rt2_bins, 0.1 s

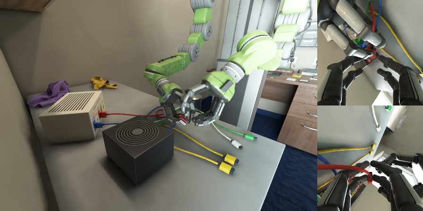R 559 75 86, 22 87 -44, -35 50 80, 0, tips 18 -8 146, 18 8 147, -18 11 143, -18 -12 144. L 581 107 120, 61 -35 -71, -42 62 -67, 37, tips 19 26 146, 18 -27 147, -18 -26 147, -18 26 147. Base. Camera 913 319 325, -62 -66 -41, -72 69 -2

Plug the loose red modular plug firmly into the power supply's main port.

0 128 128 128 128 128 128 255 128 128 128 128 128 128 128 128 128 128 128 128 133 127 131 113 138 138 182 128 128 128 128 128 128 128 128 128 128 128 128 128 128 128
